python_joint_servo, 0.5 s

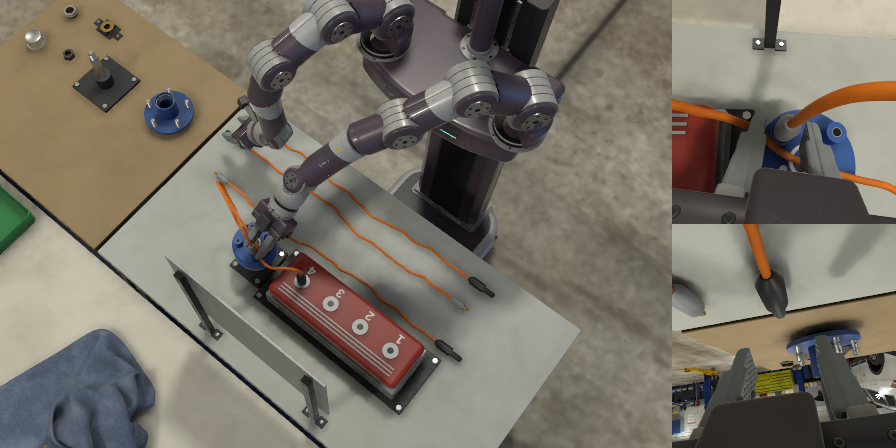R joints 20 64 38 82 -114 50 6, 349 -459 72, 1 -74 -67, 100 1 0, 52. L joints -39 59 50 25 -71 21 93, 594 -151 164, 67 -12 -73, -16 -99 1, 31. Torso joints 889. Base. Camera 989 453 1852, -31 -27 -91, -63 77 -1
right.servo_j([0.346, 1.112, 0.668, 1.438, -1.991, 0.866, 0.103])
right.gripper.move(0.052)
left.servo_j([-0.684, 1.025, 0.870, 0.442, -1.238, 0.361, 1.623])
left.gripper.move(0.031)
torso.move(0.889)
base.move(0.000, 0.000, 0.000)

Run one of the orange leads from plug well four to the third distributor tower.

right.servo_j([0.346, 1.112, 0.669, 1.438, -1.992, 0.867, 0.104])
left.servo_j([-0.758, 0.656, 1.098, 0.657, -1.231, 0.414, 1.590])
left.gripper.move(0.052)
